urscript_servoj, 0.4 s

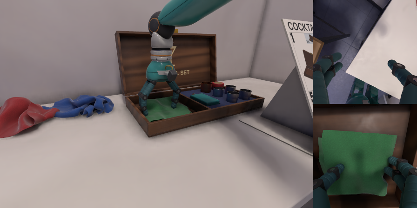R joints 99 46 -110 60 117 -65 -64, 592 -247 25, 1 0 -100, 0 100 0, 87, tips 0 -52 145, 12 55 146, -12 48 147. L joints 104 80 -90 110 -75 81 -12, 425 283 160, 0 1 -100, 49 -87 -1, 96, tips 0 57 146, 12 -56 146, -12 -56 147. Torso joints 482. Base. Head -26 22. Camera 192 -40 215, 84 -40 -37, -43 -90 0
servoj([1.7330, 0.7982, -1.9159, 1.0454, 2.0380, -1.1391, -1.1108]) # right
rq_move(80) # right
set_thumb([0.000, -0.052, 0.145]) # right
set_index([0.012, 0.055, 0.146]) # right
set_middle([-0.012, 0.048, 0.147]) # right
servoj([1.8139, 1.4024, -1.5764, 1.9238, -1.3043, 1.4183, -0.2049]) # left
rq_move(61) # left
set_thumb([0.000, 0.057, 0.146]) # left
set_index([0.012, -0.056, 0.146]) # left
set_middle([-0.012, -0.056, 0.147]) # left
set_torso([0.482])
set_base([0.000, 0.000, 0.0000])
set_head([-0.4487, 0.3812])

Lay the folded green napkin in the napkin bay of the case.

servoj([1.7277, 0.8043, -1.9144, 1.0453, 2.0386, -1.1386, -1.1173]) # right
rq_move(179) # right
set_thumb([0.000, -0.026, 0.143]) # right
set_index([0.012, 0.032, 0.146]) # right
set_middle([-0.012, 0.029, 0.146]) # right
servoj([1.8153, 1.4018, -1.5759, 1.9237, -1.3042, 1.4193, -0.2040]) # left
set_thumb([0.000, 0.057, 0.145]) # left
set_base([0.000, 0.000, -0.0001])
set_head([-0.4476, 0.3815])
